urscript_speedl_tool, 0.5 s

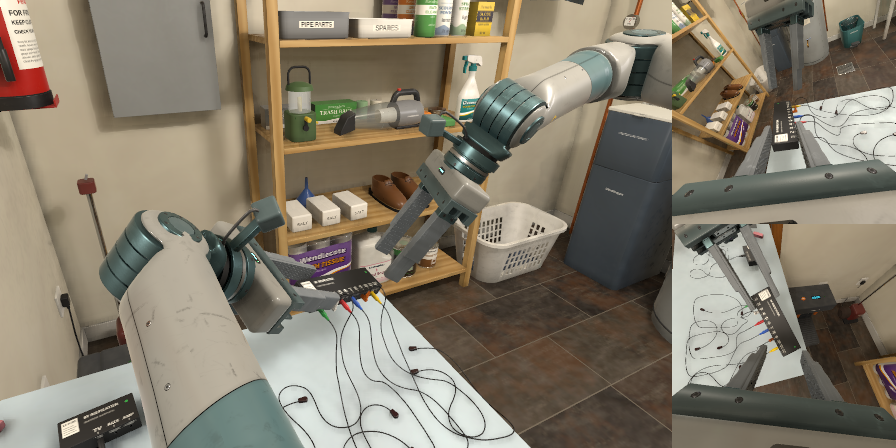R 87 337 552, -54 84 -2, -10 -4 99, 62. L -21 342 482, 51 56 66, 60 31 -73, 44. Camera 1293, 1 45 89, 100 -2 0

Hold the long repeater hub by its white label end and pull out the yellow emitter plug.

speedl(in_tool([-0.010, -0.030, 0.005, -0.14, -0.15, 1.13]), a=5) # right
rq_move(131) # right
speedl(in_tool([0.001, 0.000, 0.000, 0.00, 0.00, 0.00]), a=5) # left
rq_move(187) # left
